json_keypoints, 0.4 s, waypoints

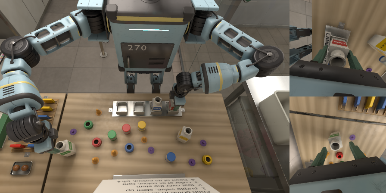R 522 -407 163, 0 -1 -100, -94 -34 1, 72. L 301 159 99, 0 1 -100, 100 0 0, 63. Base. Camera 678 -50 863, -48 5 -88, 2 100 4
{"right": {"points": [522.6, -406.3, 283.4, 565.2, -391.6, 163.1, 479.1, -422.8, 163.7]}, "left": {"points": [301.3, 157.8, 218.5, 342.7, 158.6, 98.6, 260.1, 158.6, 98.5]}, "base": [0.0, 0.0, 0.000]}

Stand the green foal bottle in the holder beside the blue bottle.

{"right": {"points": [530.7, -398.8, 236.2, 573.3, -384.0, 115.9, 486.7, -415.4, 116.6]}, "left": {"points": [303.4, 158.5, 272.3, 349.6, 158.3, 152.4, 258.0, 159.9, 152.1]}}
